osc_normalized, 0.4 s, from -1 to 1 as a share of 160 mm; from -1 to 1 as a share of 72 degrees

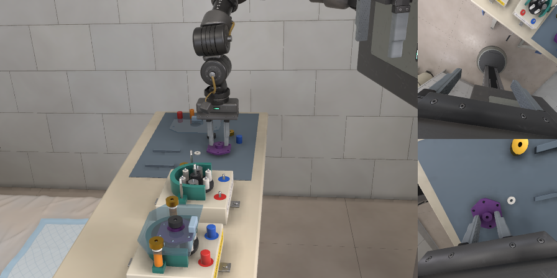R 460 -313 33, 0 -1 -100, 95 -31 0, 32. L 256 142 403, 0 0 -100, 0 -100 0, 110. Base. Camera 684 932 623, -14 -90 -42, -98 18 -4

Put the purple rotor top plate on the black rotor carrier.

[-0.002, 0.000, -0.038, 0.000, 0.000, 0.000, 0.43, 0.000, 0.000, 0.000, 0.000, 0.000, 0.000, -1.00, 0.000, 0.000, 0.000]
